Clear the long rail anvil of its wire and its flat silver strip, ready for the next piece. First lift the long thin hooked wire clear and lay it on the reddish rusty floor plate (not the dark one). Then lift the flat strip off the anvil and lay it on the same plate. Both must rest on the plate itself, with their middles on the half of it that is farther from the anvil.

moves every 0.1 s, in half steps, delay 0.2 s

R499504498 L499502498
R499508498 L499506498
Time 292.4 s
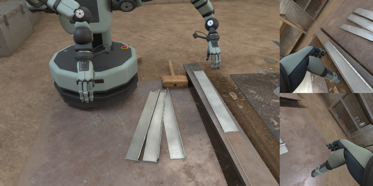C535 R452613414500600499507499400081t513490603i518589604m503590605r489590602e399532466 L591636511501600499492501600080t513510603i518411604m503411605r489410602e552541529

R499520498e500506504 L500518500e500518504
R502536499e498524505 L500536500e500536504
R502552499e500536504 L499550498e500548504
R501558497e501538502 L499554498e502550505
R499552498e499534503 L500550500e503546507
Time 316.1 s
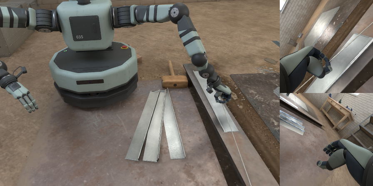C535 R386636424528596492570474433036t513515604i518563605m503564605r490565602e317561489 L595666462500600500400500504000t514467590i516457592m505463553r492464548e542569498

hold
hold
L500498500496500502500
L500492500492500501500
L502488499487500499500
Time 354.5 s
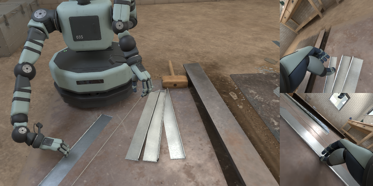C535 R409693415536593513592468478009t513529604i517550605m503550605r490550602e362618468 L496627435490599490427500569033t512483605i518437606m503438605r490436602e486524493

R494432501t500490500i500509500m501509500r500509500
R490422502t500493500
R485418505
R481422506
R481434506
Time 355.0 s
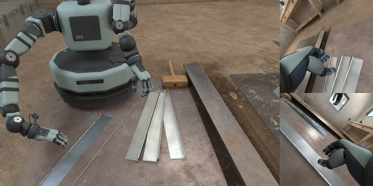C535 R408676415536593512592468478028t513519604i517560605m504560605r490560602e350596462 L496627435490599490427500569033t512483605i518437606m503438605r490436602e486524493

R484448507
R491474504
hold
hold
hold
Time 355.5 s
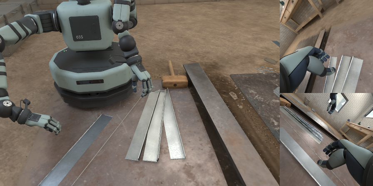C535 R404662417536592513592467478030t513518604i517561605m504561605r490561602e345584463 L496627435491599490427500569033t512483605i518437606m503438605r490436602e486524493

hold
hold
hold
hold
hold
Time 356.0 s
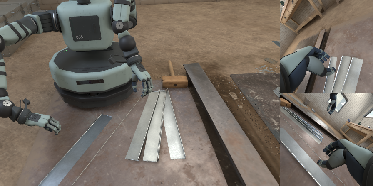C535 R404662417536592513592467478030t513518604i517561605m504561605r490561602e345584463 L496627435491599490427500569033t512483605i518437606m503438605r490436602e486524493

hold
hold
hold
hold
hold
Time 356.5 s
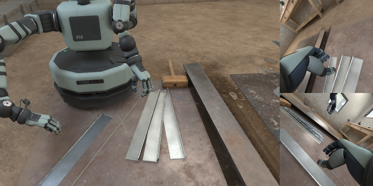C535 R404662417536592513592467478030t513518604i517561605m504561605r490561602e345584463 L496627435491599490427500569033t512483605i518437606m503438605r490436602e486524493

done
